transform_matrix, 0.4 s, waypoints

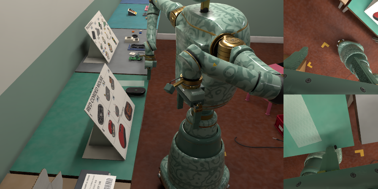R 189 -383 14, 10 17 -98, -45 -87 -19, 0. L 339 443 326, 0 0 -100, 0 -100 0, 110. Base. Camera 724 1137 903, -26 -81 -53, -95 31 -1
right matrix: 0.886 -0.454 0.095 0.189 -0.464 -0.870 0.166 -0.383 0.007 -0.191 -0.982 0.014; gripper: 0.000
left matrix: 1.000 0.001 0.002 0.339 0.001 -1.000 -0.003 0.443 0.002 0.003 -1.000 0.326; gripper: 0.110
base: 0.000 0.000 0.000

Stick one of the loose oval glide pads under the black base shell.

right matrix: 0.876 -0.475 0.089 0.178 -0.483 -0.861 0.160 -0.402 0.001 -0.183 -0.983 0.010
left matrix: 1.000 0.001 0.002 0.339 0.001 -1.000 -0.001 0.441 0.002 0.001 -1.000 0.327
